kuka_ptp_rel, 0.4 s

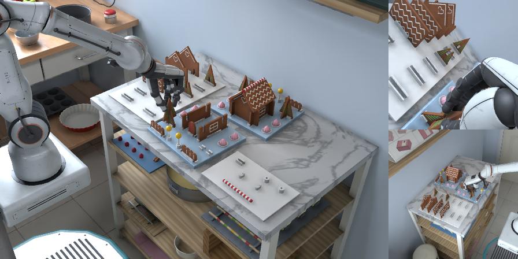R joints 17 -10 133 25 25 -68, 525 -93 102, 6 -18 -98, 97 26 1, 14, tips 22 48 177, 33 77 176, 9 89 179, -14 61 79, -31 60 72. Torso joints 466. Base. Camera -324 -1167 1031, 54 59 -61, 74 -67 1

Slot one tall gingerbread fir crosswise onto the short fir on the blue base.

PTP_REL {A1 -0.13, A2 0.93, A3 0.66, A4 2.48, A5 -1.61, A6 -1.72}
GRIP(0.0)
